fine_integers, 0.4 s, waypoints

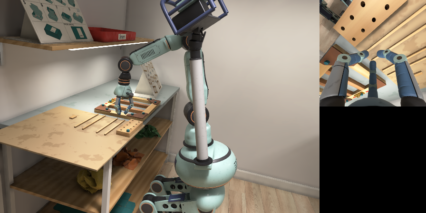R 353 114 75, 1 -1 -100, 95 32 0, 24, tips 0 -20 147, 17 10 147, -17 10 147. Base. Camera -142 1296 534, 23 -92 -31, -95 -27 12
35257,11416,7544,18215,25501,-19,2365,0,-1979,14650,1744,1008,14686,-1667,1018,14704,0,0,0

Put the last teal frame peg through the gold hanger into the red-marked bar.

27032,22724,7102,19213,24892,4,2357,0,-1964,14692,1737,993,14688,-1663,1005,14707,2,10,0
